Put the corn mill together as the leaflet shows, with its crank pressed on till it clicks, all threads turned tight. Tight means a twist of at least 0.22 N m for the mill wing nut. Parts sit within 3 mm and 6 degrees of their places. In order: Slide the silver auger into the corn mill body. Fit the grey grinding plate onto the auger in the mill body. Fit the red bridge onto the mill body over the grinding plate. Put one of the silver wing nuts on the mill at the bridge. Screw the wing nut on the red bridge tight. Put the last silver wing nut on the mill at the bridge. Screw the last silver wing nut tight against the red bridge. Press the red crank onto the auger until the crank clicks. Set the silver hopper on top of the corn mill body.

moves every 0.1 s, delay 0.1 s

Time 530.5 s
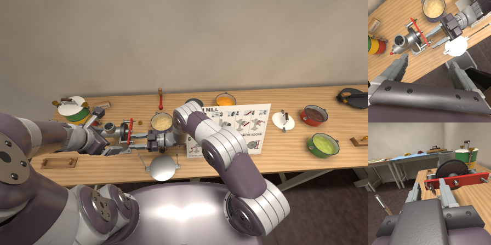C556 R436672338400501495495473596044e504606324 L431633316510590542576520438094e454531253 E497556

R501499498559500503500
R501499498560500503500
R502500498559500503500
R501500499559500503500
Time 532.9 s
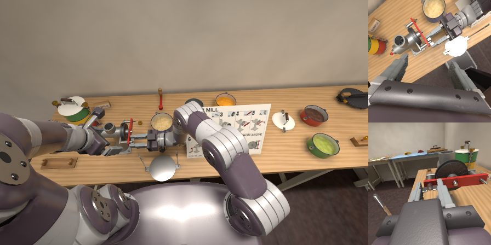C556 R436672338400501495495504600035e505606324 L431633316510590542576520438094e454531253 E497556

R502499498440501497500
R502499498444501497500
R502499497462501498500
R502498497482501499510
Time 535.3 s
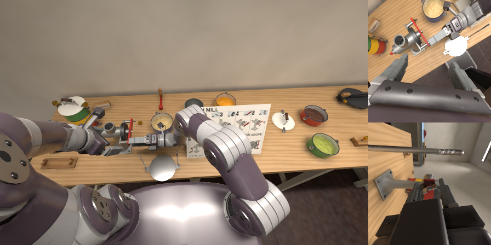C556 R436673338400501495501408460044e506608321 L431633316510590542576520438094e453531253 E497556

R501499499508500501500
hold
hold
R501497498496500500500
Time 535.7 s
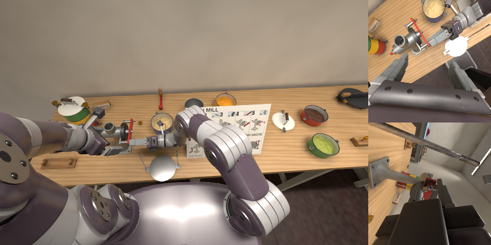C556 R436673338400501496501414450035e506608321 L431633316510590542576520438094e454531253 E497556

R501497498476500499500
R501497498454500498500
R501497498443500497500
R501497498440501497500
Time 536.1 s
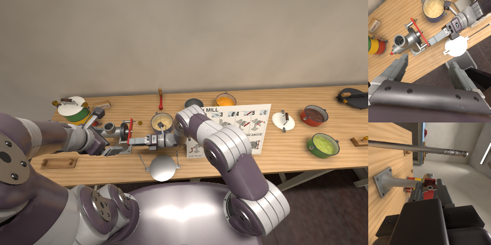C556 R436673338400501496500402482035e506607321 L431633316510590542576520438094e454531253 E497556

R501497498440501498500
R501497498440501498500
R501498499441500498500
R501498499441500498500
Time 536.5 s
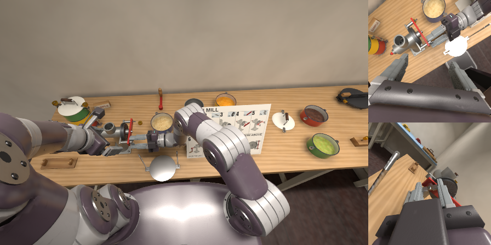C556 R436672338400501496496431572035e505606323 L431633316510590542576520438094e454531252 E497556

R501498498441501497500
R501498498441501497500
R501498498441501498500
R501499498441501498500
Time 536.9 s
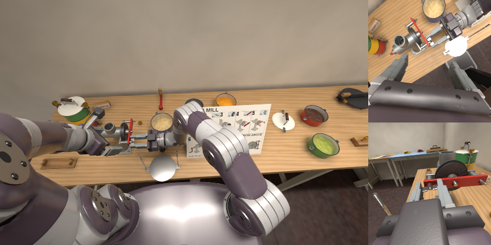C557 R436672338400502495495501600035e505606323 L431633316510590542576520438094e454531252 E497556

R501499498440501497500
R501499498443501497500
R501498497461501498500
R502498497480501499500
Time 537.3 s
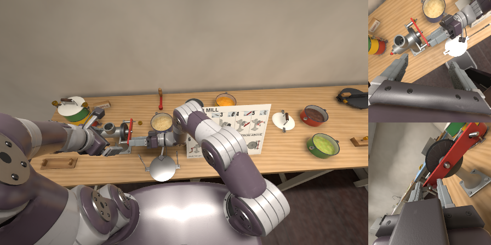C557 R436672338400501495498577564035e504606324 L431633316510590542576520438094e454531252 E497556

R502498497492500500500
hold
hold
hold
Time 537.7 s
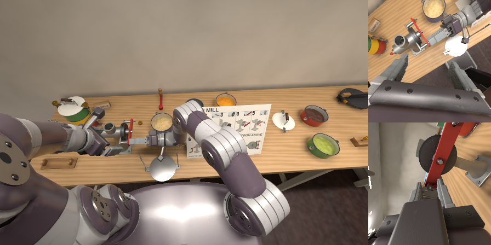C557 R436672339400501496499587548035e504606324 L431633316510590542576520438094e454531252 E497556

R501498497500500500510
R501498497500500500509
hold
hold
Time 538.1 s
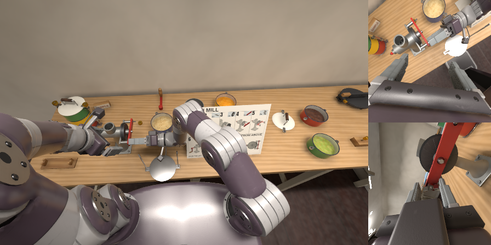C556 R436672339400501496499588548044e504606325 L431633316510590542576520438094e454531253 E497556

R501499500514500501500
R501499499537500502500
R501499498554500503500
R502499498559499503500
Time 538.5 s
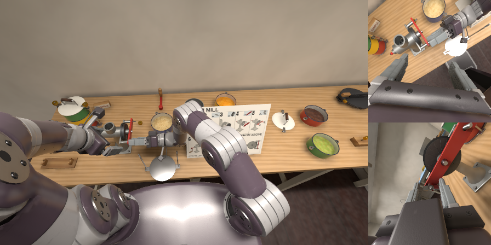C556 R436672338400501496497565576044e504606324 L431633316510590542576520438094e453531253 E497556

R502498498559499503500e500499500
R501499498560500503500 Le502501499
R501500498559500504500
R501499498560500503500
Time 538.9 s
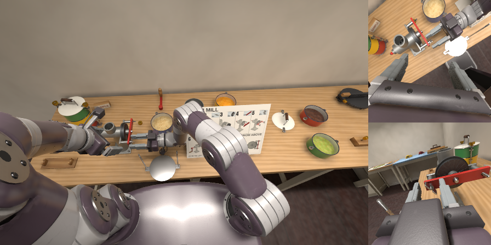C556 R436672338400501496496495600044e504606324 L431633316510590542576520438094e453531253 E497556

R501499498560500503500
R501499499559499503500
R501500499560499503500
R501500499560500503500
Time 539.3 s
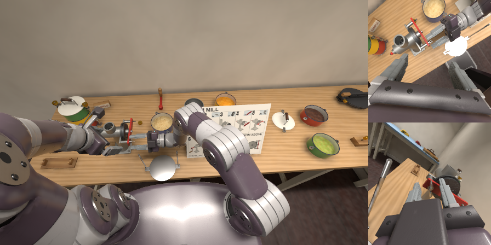C556 R436672338400501496497420560044e505606323 L431633316510590542576520438094e454531253 E497556

R501500499559500504500
R501500499559499504500
R501500499549500503500
R501499499530500501500
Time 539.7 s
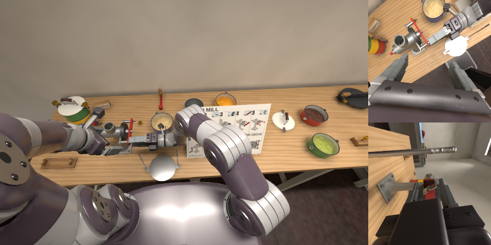C556 R436672338400501495501406467044e506608321 L431633316510590542576520438094e454531253 E497556

R501499499513500501483
R501499499504500501500
hold
R502498498500500500500
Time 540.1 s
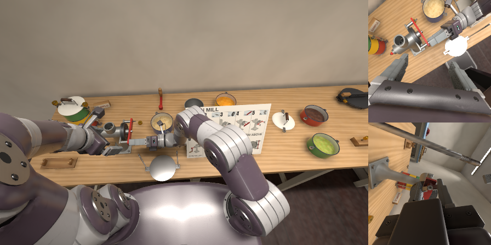C556 R436673338400501496501414450035e506608321 L431633316510590542576520438094e454531253 E497556

R502497498487500499500
R502497498463500498500
R502497498447500497500
R502497498441500497500
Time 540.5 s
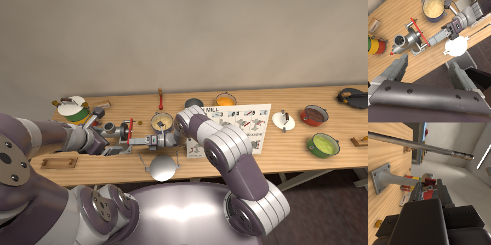C556 R436673338400501496500402482035e506607321 L431633316510590542576520438094e454531252 E497556

R502497498440501497500
R502497498440501497500
R502497498440501498500
R502498498440501498500
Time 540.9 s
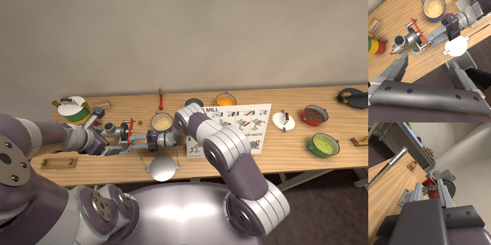C556 R436672338400502496496416555035e506606322 L431633316510590542576520438094e454531252 E497556

R502498498439501498500
R502498498439501498490
R502498498439501498500
R502498498440501497500
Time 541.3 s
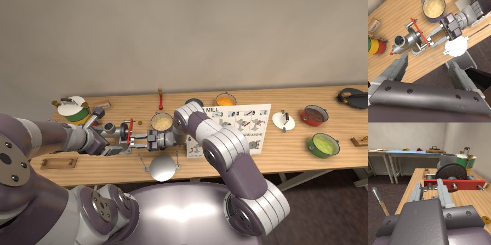C556 R436672338400501496495489599035e505606323 L431633316510590542576520438094e454531252 E497556

R502498498440501497500
R502498498440501497500
R502498498450501498500
R502498497470501499500
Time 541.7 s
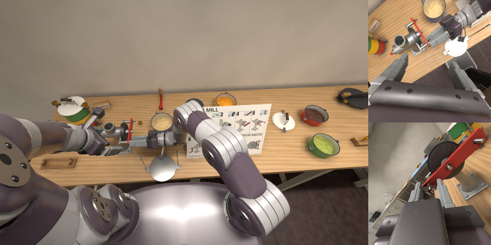C557 R436672338400501495497570572035e505606324 L431633316510590542576520438094e454531252 E497556

R502498497486501500510
R502498497495501500509
hold
hold
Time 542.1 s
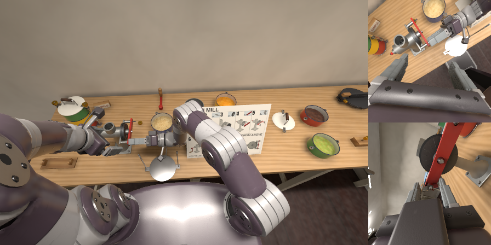C556 R436672338400501496499587549044e504606325 L431633316510590542576520438094e454531252 E497556

R500499500513500501500
R501499500536499502500
R501499499553499503500e499499501
R501498498558500503500
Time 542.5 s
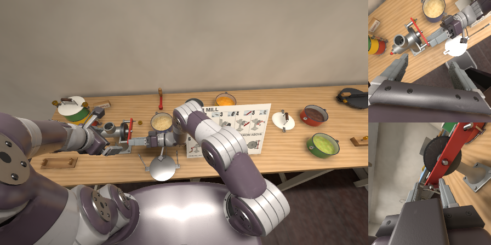C556 R436672338400501495497573569044e504606325 L431633316510590542576520438094e454531253 E497556

R501499498559500503500
R501499498559500503500
R501499498560500504500
R501499498560499503500
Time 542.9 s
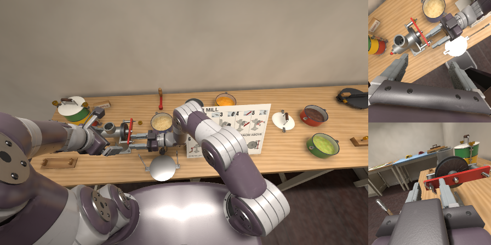C556 R436672338400501496496495600044e504606324 L431633316510590542576520438094e454531253 E497556

R502500498560499503500
R501500499560500503500
R501500499559500504500
R501500499560500503500
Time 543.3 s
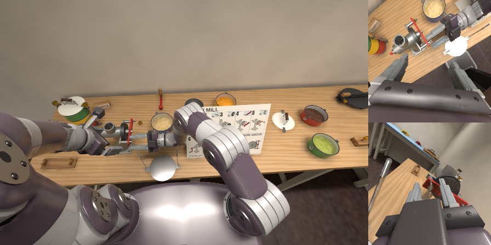C556 R436672338400501496497414550044e505607323 L431633316510590542576520438094e453531253 E497556

R501500499559500503500
R501500499559500503500
R501499499549499503500
R501498499530499502500
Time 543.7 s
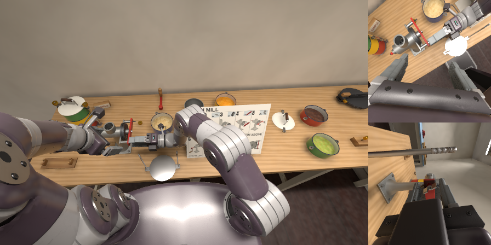C556 R436673338400501496500403476044e506608322 L431633316510590542576520438094e454531253 E497556

R501499499513500501483
hold
R501499499501500500500
hold
